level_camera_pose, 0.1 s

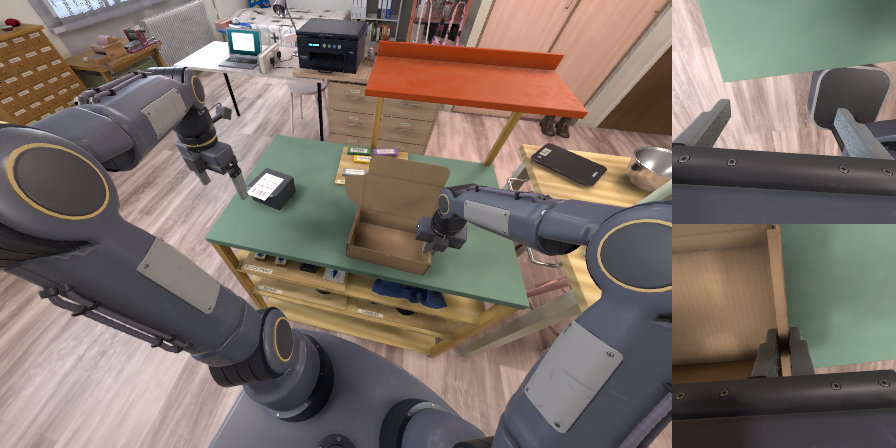R 266 588 368, 3 99 10, 96 0 -28, 11. L -275 409 436, 0 100 0, 90 0 -43, 110. Base. Camera 650, 0 79 62, 100 0 0
R566647342503599510596500472011 L431602359500600500590500457110 B500500500

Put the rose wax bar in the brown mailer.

R566647342503599510596500472000
